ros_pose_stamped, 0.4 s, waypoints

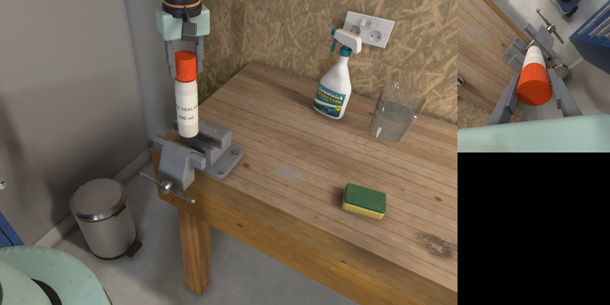R 529 38 301, 0 0 -100, -82 57 0, 44. Camera 55 -325 639, 64 35 -68, 50 -86 4
pose: {position: {x: 0.5287, y: 0.0376, z: 0.3008}, orientation: {x: 0.463, y: -0.887, z: 0.000, w: 0.000}}
gripper: {position: 0.0438}

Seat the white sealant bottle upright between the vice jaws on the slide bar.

pose: {position: {x: 0.5268, y: 0.0387, z: 0.2796}, orientation: {x: 0.463, y: -0.887, z: 0.003, w: -0.003}}
gripper: {position: 0.0345}
